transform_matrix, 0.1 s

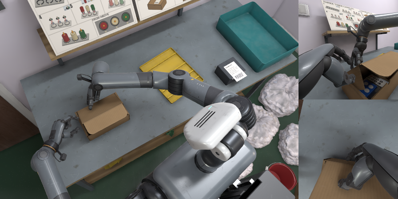R 621 104 95, -46 61 -64, 66 -24 -71, 38, tips 18 9 123, 27 83 125, 6 44 75, -13 40 67. L 552 218 151, 5 -74 -67, -78 39 -49, 16, tips 17 -25 123, 26 -70 124, 6 -44 72, -13 -41 64. Base. Camera 59 226 1189, 32 -30 -90, -64 -77 3
right matrix: 0.592 0.661 -0.462 0.621 0.751 -0.245 0.613 0.104 0.292 -0.710 -0.641 0.095; gripper: 0.038; thumb: 0.018 0.009 0.123; index: 0.027 0.083 0.125; middle: 0.006 0.044 0.075; ring: -0.013 0.040 0.067
left matrix: -0.627 -0.777 0.052 0.552 -0.545 0.390 -0.742 0.218 0.556 -0.494 -0.668 0.151; gripper: 0.016; thumb: 0.017 -0.025 0.123; index: 0.026 -0.070 0.124; middle: 0.006 -0.044 0.072; ring: -0.013 -0.041 0.064
base: 0.000 0.000 0.000

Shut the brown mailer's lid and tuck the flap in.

right matrix: 0.590 0.663 -0.460 0.619 0.753 -0.245 0.611 0.105 0.292 -0.707 -0.644 0.094; thumb: 0.016 0.010 0.123; index: 0.027 0.083 0.124
left matrix: -0.607 -0.792 0.066 0.523 -0.505 0.320 -0.802 0.229 0.614 -0.520 -0.594 0.170; gripper: 0.014; thumb: 0.017 -0.022 0.124; index: 0.026 -0.071 0.125; middle: 0.006 -0.044 0.075; ring: -0.013 -0.040 0.066
